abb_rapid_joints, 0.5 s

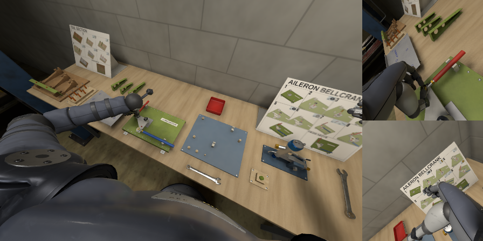R joints -10 58 44 131 -110 75 -81, 462 -384 358, 58 69 -43, 63 -72 -29, 96, tips 15 -12 123, 21 106 124, 4 106 125, -13 107 122, -28 104 102. L joints 34 64 -56 114 29 -97 113, 450 402 43, 0 0 -100, -37 -93 0, 2, tips 17 -34 106, 19 -57 108, 7 -43 65, -10 -41 58, -21 -40 53. Torso joints 761. Base. Head 17 56. Camera 119 20 613, 54 16 -83, 29 -96 0
T_ROB_R: MoveAbsJ [-10.2,58.1,44.0,130.7,-110.2,75.5,-81.1], vmax, fine, tool0;
T_ROB_R: g_MoveTo 96.0;
T_ROB_R: Set_thumb [14.9,-12.0,123.1];
T_ROB_R: Set_index [21.1,105.6,124.2];
T_ROB_R: Set_middle [3.9,106.3,125.3];
T_ROB_R: Set_ring [-12.5,106.7,121.6];
T_ROB_R: Set_little [-28.1,104.4,102.2];
T_ROB_L: MoveAbsJ [33.8,64.2,-56.0,114.4,28.7,-97.3,113.3], vmax, fine, tool0;
T_ROB_L: g_MoveTo 1.7;
T_ROB_L: Set_thumb [17.3,-33.6,106.3];
T_ROB_L: Set_index [18.6,-57.3,108.0];
T_ROB_L: Set_middle [6.8,-43.3,65.2];
T_ROB_L: Set_ring [-9.5,-40.8,58.0];
T_ROB_L: Set_little [-21.2,-40.2,52.7];
Set_torso [761.4];
Set_base [0.0,0.0,0.0];
Set_head [16.8,55.7];

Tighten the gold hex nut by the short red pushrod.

T_ROB_R: MoveAbsJ [-10.1,58.2,43.8,130.6,-110.2,75.4,-81.1], vmax, fine, tool0;
T_ROB_L: MoveAbsJ [29.3,82.3,-59.5,116.6,31.7,-46.8,68.8], vmax, fine, tool0;
T_ROB_L: g_MoveTo 0.0;
T_ROB_L: Set_thumb [18.3,-42.3,101.9];
T_ROB_L: Set_index [20.4,-47.4,102.5];
T_ROB_L: Set_middle [6.8,-44.5,62.8];
T_ROB_L: Set_ring [-10.5,-42.0,56.6];
T_ROB_L: Set_little [-21.2,-41.2,51.2];
Set_base [0.2,0.0,0.0];
